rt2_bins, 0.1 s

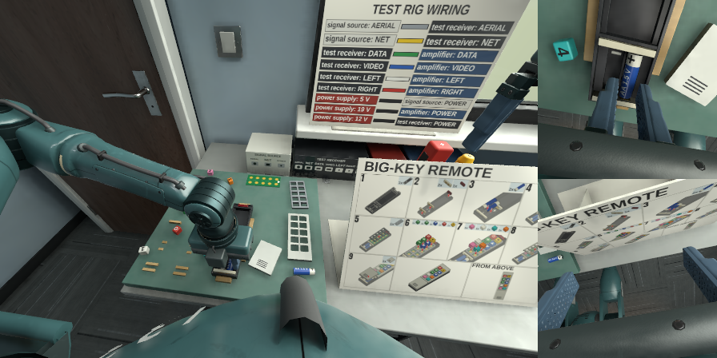R 379 -307 346, 1 1 -100, 0 -100 -1, 110. L 293 121 55, 0 0 -100, -1 -100 0, 20. Base. Camera 111 10 495, 72 9 -68, 12 -99 0

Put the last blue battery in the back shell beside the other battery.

0 128 128 128 128 128 128 0 128 126 134 128 128 123 209 128 128 128
